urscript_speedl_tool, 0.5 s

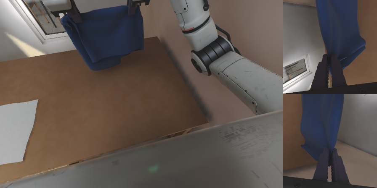R -37 195 483, -16 79 59, -23 -61 76, 8. L -213 197 433, -15 79 59, 23 61 -76, 7. Base. Head -14 57. Camera 677, 0 84 54, 100 0 0

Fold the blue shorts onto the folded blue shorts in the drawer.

speedl(in_tool([0.000, 0.000, 0.000, 0.00, 0.00, 0.00]), a=5) # right
rq_move(245) # right
speedl(in_tool([0.000, 0.000, 0.000, 0.00, 0.00, 0.00]), a=5) # left
rq_move(241) # left
set_base([0.000, 0.000, 0.000])
set_head([0.00, 0.00])
